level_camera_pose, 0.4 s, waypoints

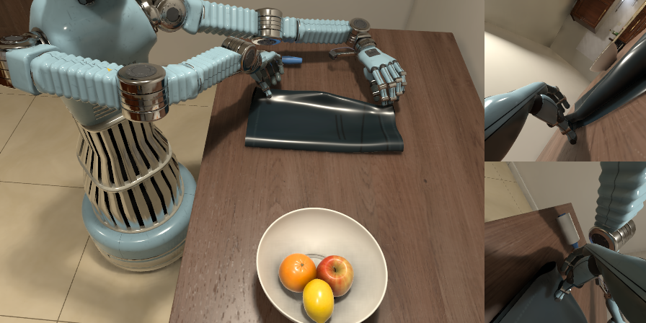R 78 784 926, 44 87 -24, 14 20 97, 51, tips 16 56 129, 24 123 127, 7 123 128, -11 124 123, -28 126 106. L 398 784 876, 26 81 -52, -7 55 83, 62, tips 16 -50 128, 25 -129 128, 7 -127 128, -11 -128 122, -28 -131 106. Camera 824, 0 77 63, 100 0 0
R519696481544587476514520597051t500500500i500500500m500500500r500500500l500500500 L600696469526581448493555583062t500500500i500500500m500500500r500500500l500500500

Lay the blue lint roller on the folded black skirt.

R520683485545589495515498599051t500499500 L598680475526582448493555583062t501500500i500501499m500499500r500499500l500499500
